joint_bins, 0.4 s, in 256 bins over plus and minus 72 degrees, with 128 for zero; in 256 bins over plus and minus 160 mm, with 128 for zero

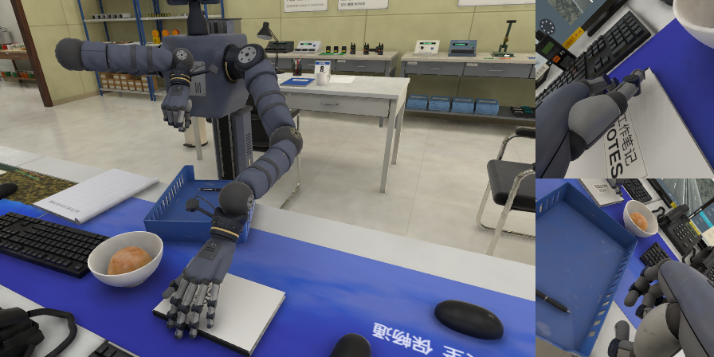R joints 100 -1 -90 129 -117 95 -72, 305 103 192, 0 0 -100, 93 37 0, 9, tips 17 30 106, 18 64 107, 6 43 74, -10 40 66, -21 39 59. L joints 44 39 -30 56 47 -43 -2, 711 437 -6, 18 3 -98, -98 0 -18, 21, tips 69 -88 86, 31 -120 116, 5 -128 122, -20 -120 117, -43 -102 102. Torso joints 623. Camera 1090 787 510, -80 -41 -44, -44 90 -3

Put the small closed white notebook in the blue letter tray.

128 128 128 128 128 128 128 23 128 128 128 128 128 128 128 128 128 128 128 128 128 128 128 114 142 133 143 152 127 107 55 128 128 128 128 128 128 128 128 128 128 128 128 128 128 128 128
